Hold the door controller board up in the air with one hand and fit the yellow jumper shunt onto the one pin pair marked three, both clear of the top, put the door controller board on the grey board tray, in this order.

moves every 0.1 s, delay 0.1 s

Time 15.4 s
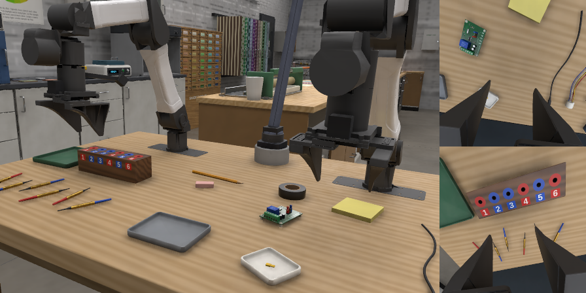C514 R425547461502600500584499446075 L549549383499600501585501447075

hold
L497500503499500500500
L492500507498501501500
L483502516497504500500
L473505527497507500500
L460508539496511500500
L449511548495513501500
L447520549496514500500
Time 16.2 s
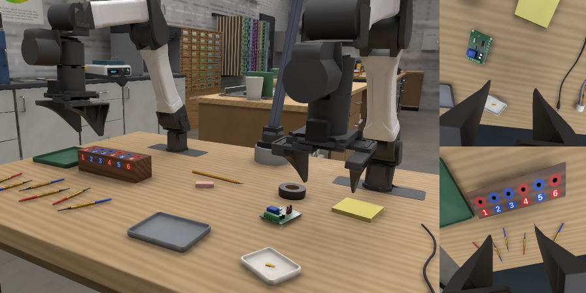C514 R425547461502600500584499446075 L541552391501600501579500439075

L452533545498513499500
L461539535499510498500
L472538524499507498500
L482534514
L490527506
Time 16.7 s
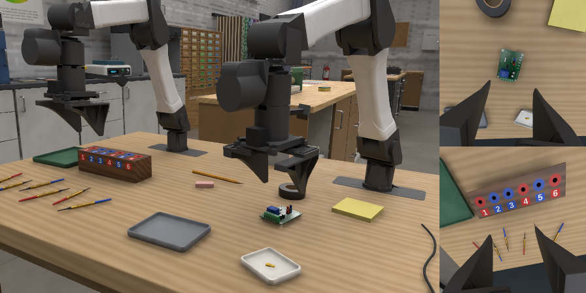C514 R425547461502600500584499446075 L528561405502600501569499428075

hold
hold
hold
L501507501498499500500
L504506503497499501500
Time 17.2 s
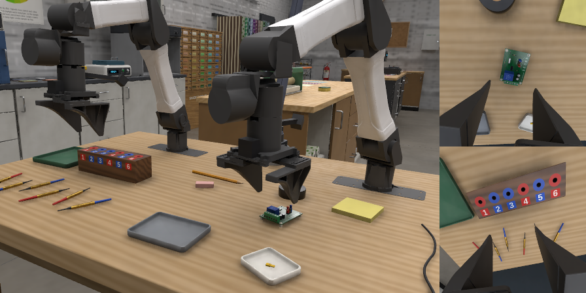C514 R425547461502600500584499446075 L526563405501600499569499428075

L507512507496499502500
L509516510495499503500
L507516509494499504500
L502517506493500505500
L499523503495500504500
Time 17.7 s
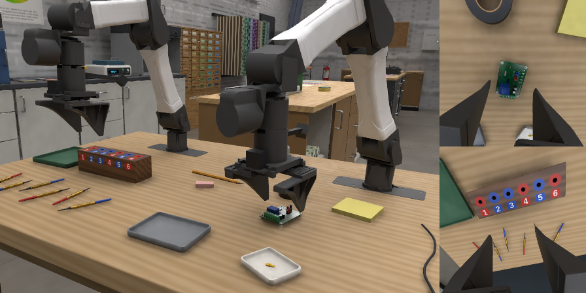C514 R425547461502600500584499446075 L531569409502600499569497428075

L498528502496499502500
L497525500497499501500
L497521499
hold
hold
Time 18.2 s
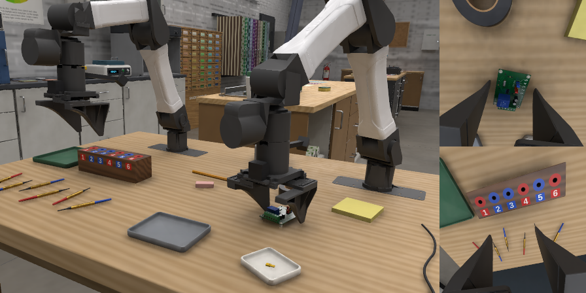C514 R425547461502600500584499446075 L531574409501600497569497428075

L498512500499499499495
hold
L498512500499500499495
L499512500499499499495
L499512499499499499495
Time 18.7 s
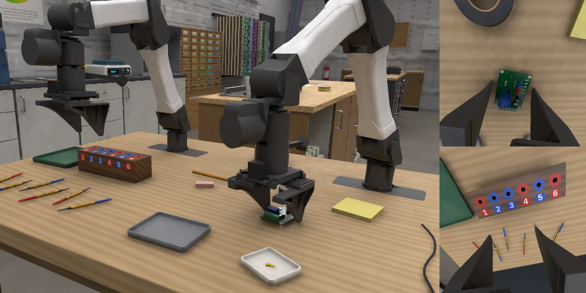C514 R425547461502600500584499446075 L530575409500600497569498428065

L500512499499499499495
L500512499499499498495
L501511498499499498495
L501511498499499498495
L502511498499499498495
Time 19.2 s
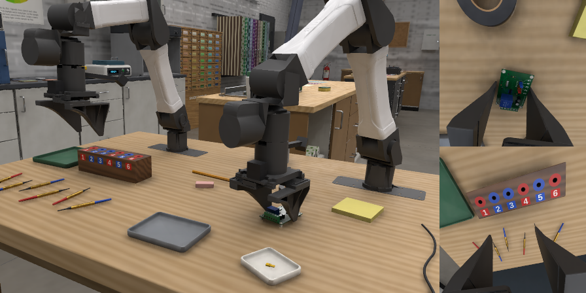C514 R425547461502600500584499446075 L530575410499600497569498428053

L502511498498499498495
L502511498498500498495
hold
L502511498498500498495
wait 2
L501500498498502499500
L499490498498506500500
L498486500499515501500
L497484501499525502500
L497489502499537503500
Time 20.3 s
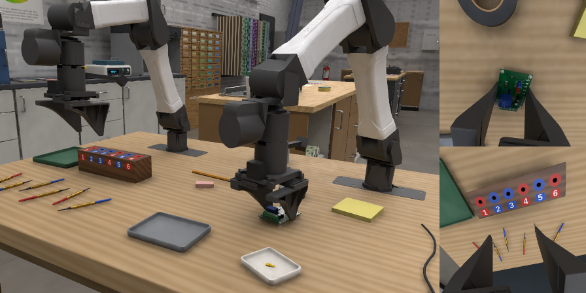C514 R425547461502600500584499446075 L530574410499600498567499426049

L497494502499547504504
L497496501499554505500
L498497500499559504500
L500499499499563503500
L499498498499565503500
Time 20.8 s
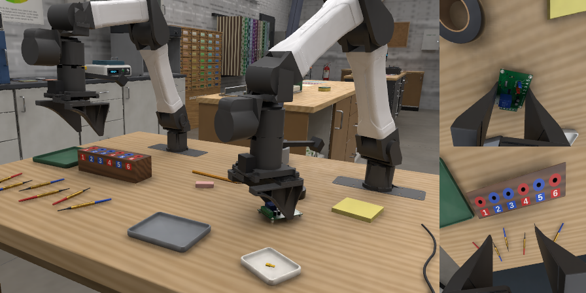C514 R425547461502600500584499446075 L530574411497600499529499404049

L498497497498566503500
L497496496498566504500
L496496497498564504500
L496497497499560503500
L495499497499551503500
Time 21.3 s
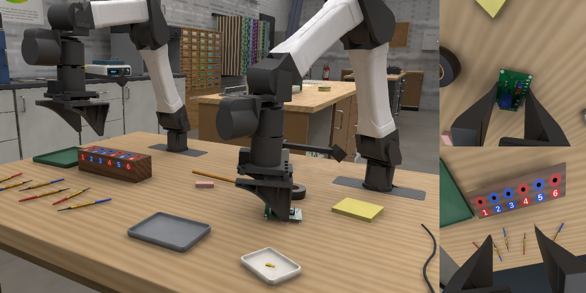C514 R425547461502600500584499446075 L531574410497600500468499405049

L495502498499541503500
L496506500500530502500
L497510501501520501500
L496511502
L496511502
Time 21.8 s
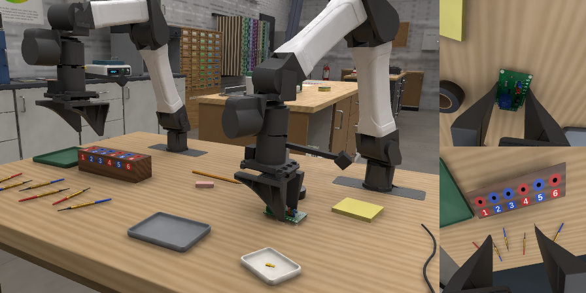C514 R425547461502600500584499446075 L532574409497600501436499423049

L496510502501506501500
hold
L495510503501504501521
hold
hold
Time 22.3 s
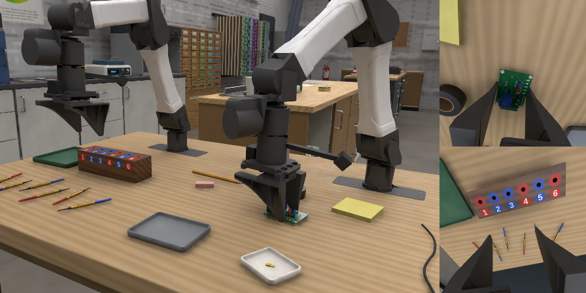C514 R425547461502600500584499446075 L533574411500600503434503425070

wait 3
L489509496
L489497496499502505500
L488484496498501506500
L488473496
L488463497
L490454497
L494450499
L498457502
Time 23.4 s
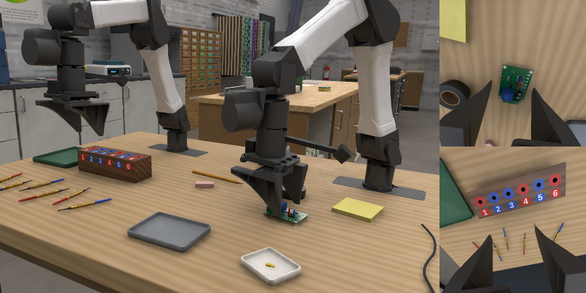C514 R425547461502600500584499446075 L531568409497600501434499425070

L502466503
L503477504
hold
hold
hold
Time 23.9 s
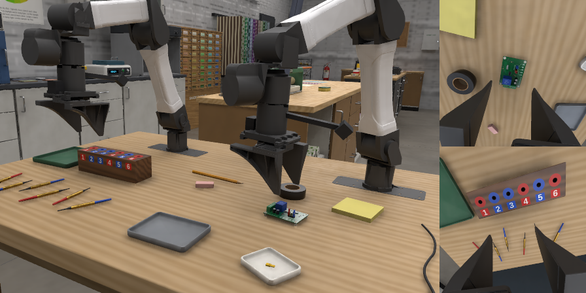C514 R425547461502600500584499446075 L531560410497600501434499425070

L497494494500500501500
L495498486500499500500
L491499473499497499500
L488501461498496499484
L485504446498494498500
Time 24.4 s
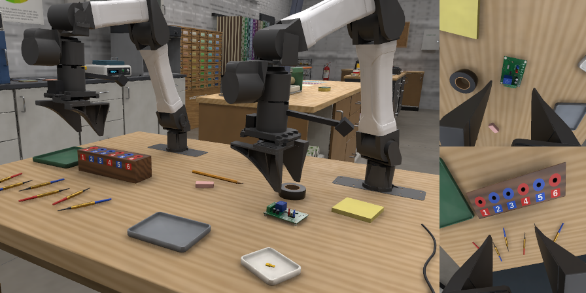C514 R425547461502600500584499446075 L531559407497600501435498424070

L484504437498493498475
L484502432498492498500
L484501431498492498481
L485503431498491498500
L487506434499491497500
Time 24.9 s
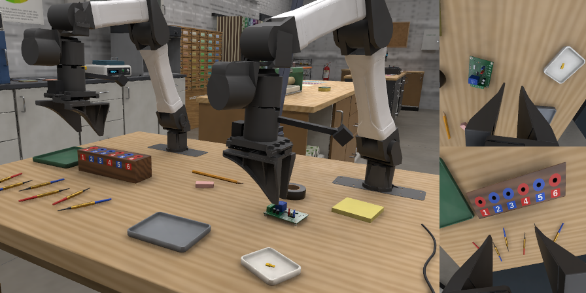C514 R425547461502600500584499446075 L523559387496600498443496418020

L488508439500490496500
L491509447500490496500
L495508459501491496500
L501508473502493495500
L505506486
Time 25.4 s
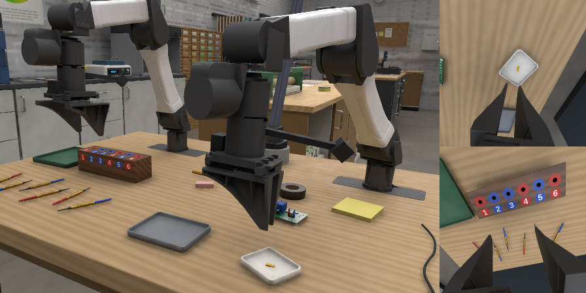C514 R425547461502600500584499446075 L516561366494600494451491413020

hold
hold
hold
L505512499501498497500
L502519498500498497500
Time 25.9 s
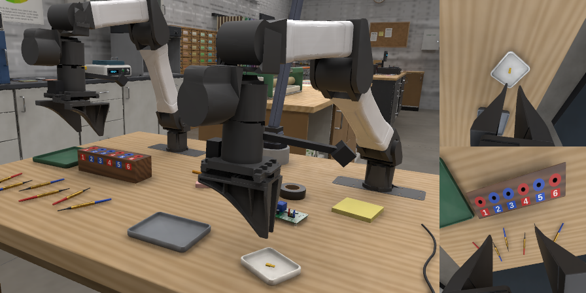C514 R425547461502600500584499446075 L517561364497600495453494412020

L501526499500499496500
L501533502500499495500
L502535504
L503534503
L501528502
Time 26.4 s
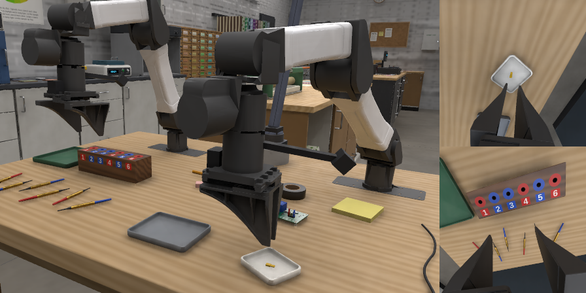C514 R425547461502600500584499446075 L517566365500600496453496412020

L499520500498499499500
hold
hold
hold
hold
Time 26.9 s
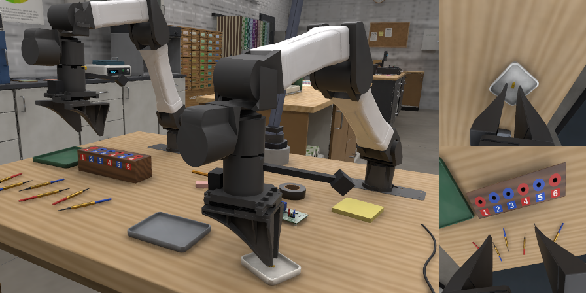C514 R425547461502600500584499446075 L518572365501600496453497412020

L495501503501503502500
L494500505504505503500
L493500506
L494500505504505503500
L496499504
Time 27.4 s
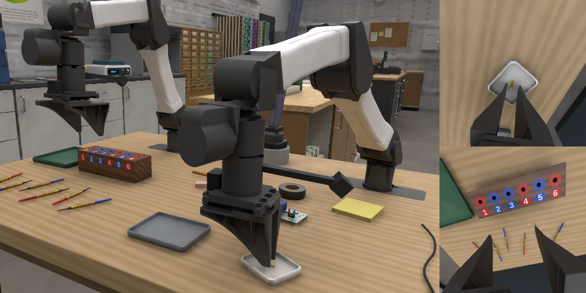C514 R425547461502600500584499446075 L517572365499600497452497413020

L498499502502503501500
hold
L499498501
L499498501500501500500
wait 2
L499502501
L499506500500500501500
L500508500
L500510501
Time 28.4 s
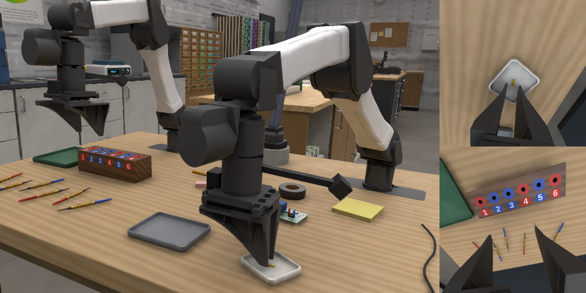C514 R425547461502600500584499446075 L516572366498600498451498413020

hold
hold
L499504501
L499502501
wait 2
L500507502501500499497
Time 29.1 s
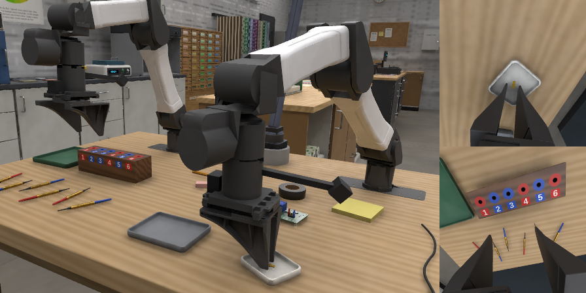C514 R425547461502600500584499446075 L517573366498600498451498413020

L501511503502500498500
L501511503502500498497
hold
L501511503502500498497
hold
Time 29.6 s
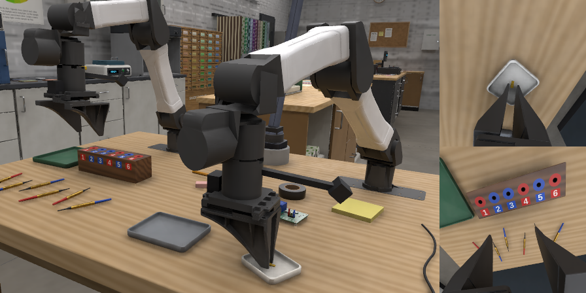C514 R425547461502600500584499446075 L517573366498600498451497413011

L501511503502500498497
hold
L501511503502500498497
hold
hold
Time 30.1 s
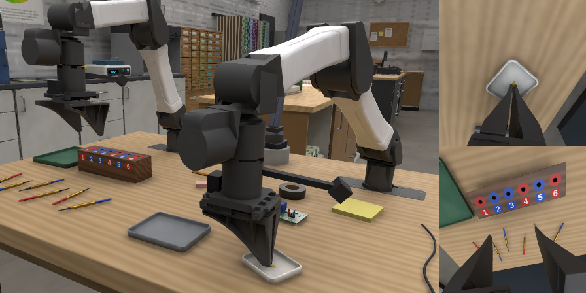C514 R425547461502600500584499446075 L517573366499600498451498413004

L501502502502500499500
L499492503
L496479507501499501507
L493466513501497503500
L493463525503490505500
L495464537506482507500
L491461539507472515500
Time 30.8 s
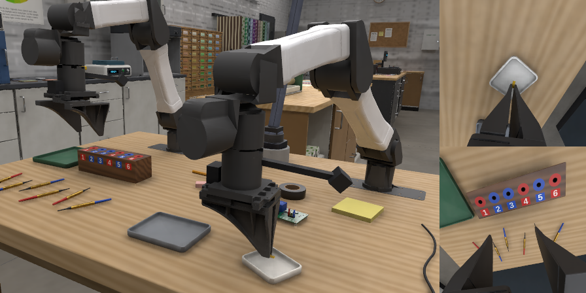C514 R425547461502600500584499446075 L516569368498600500454499411005

L487458537506462523500
L486460536508453530500
L483464534510446534500
L479467533514442535500
L477468530520440533500
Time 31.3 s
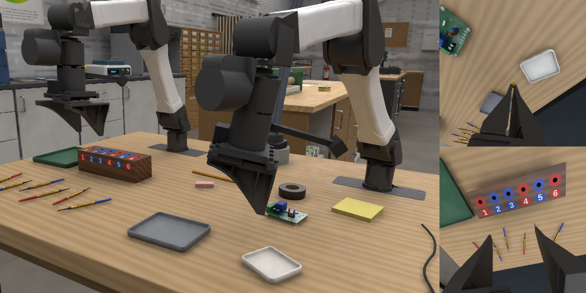C514 R425547461502600500584499446075 L515558381475597502493501400005

L478469532528439527500
L479472536536440520500
L479477539543443513500
R501500500 L479482541548446505500
R504497498499501502500 L481485542552449497500
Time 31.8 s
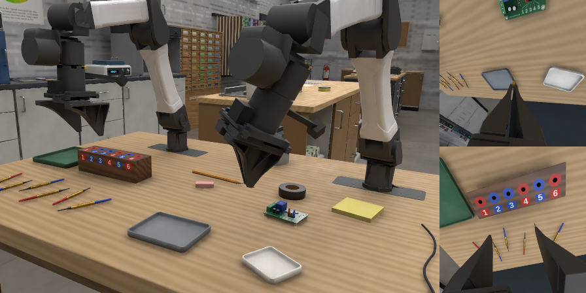C514 R425547461502600500584499446075 L510551391453588509546533417005

R510494495497503505500 L484487543556451489500
R520489491495506508500 L486490542560454481500
R533483485492509510487 L489493541562455475500
R550475478488513512500 L495497545563457470500
R562470472484517514479 L499498549563458465500
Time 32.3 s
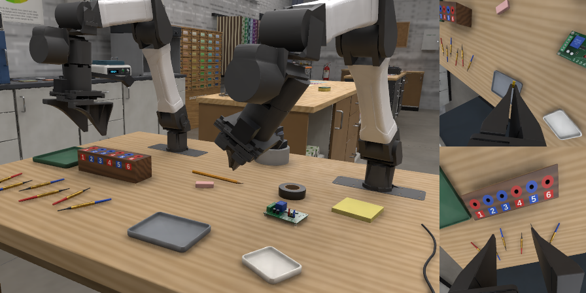C514 R431545458497600497583501444062 L505549402455583534579555471005

R568468469481521513500 L498495551562458463500
R571469469479523511487 L494491549560458461500
R570470469478525508500 L491484547557458462500
R567472469476527505487 L491480545554459461500
R566475468475527502500 L490481543553460459500
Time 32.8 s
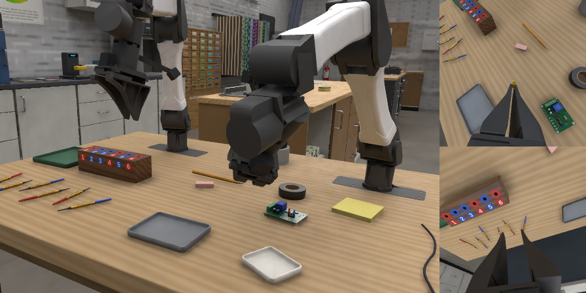C514 R456535449485597479575497433016 L505547416463569562592522531005

R566478467473527499496 L487481540551461459500
R569485464472527495500 L485481535546464463500
R571492462470527492500 L484480529539467468500
R566499462471525489500 L484481522531473475500
R558502464472523488500 L486483515524478482500
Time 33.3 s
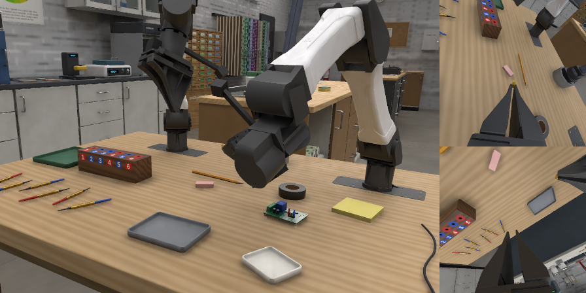C514 R480532440482589459560477423012 L503546428463551577573464558005

R545501467476520489500 L488486509516484488500
R532497471479517490500
R520493477 L493491502506493497500
hold
hold
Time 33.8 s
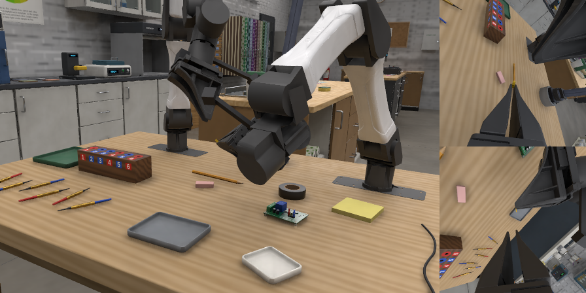C514 R492534433483583447545458421012 L501544430459546579560449561005

hold
R502506495498502498500
R504518496502500498500
R505528493503500497500
R506535490503500496500
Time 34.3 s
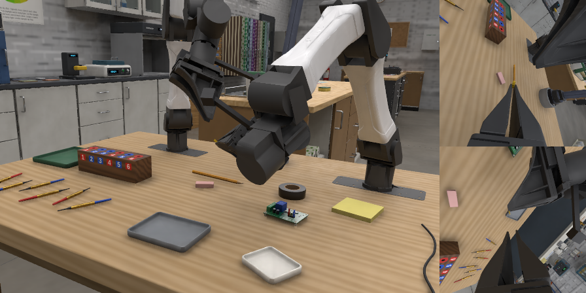C514 R493535431483582445542456421012 L500544430458545579559448561005

R510537488503499495500
R513535488
R512527489501500497500
R509518490499501498500
R507512492498501499500
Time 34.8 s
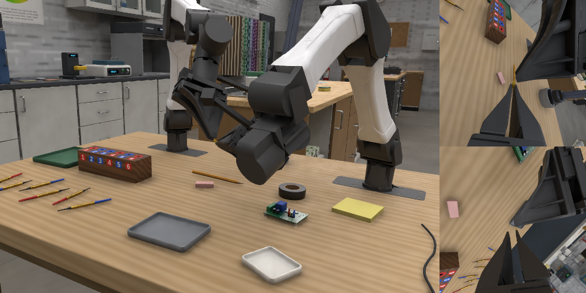C514 R495544429485584447542457420012 L500544430458546579559448562005

hold
hold
hold
R502502496498500500500 L499492503501500504500
R501497494497500499500 L498492501501500506500
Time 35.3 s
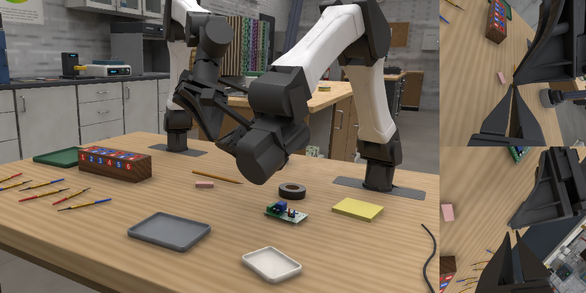C514 R496544427486583445541455421012 L500544430458545579559448562005

R501496494
R500496495
R500497497 L499494501
R500498498499500500500 L499495501500500503500
hold
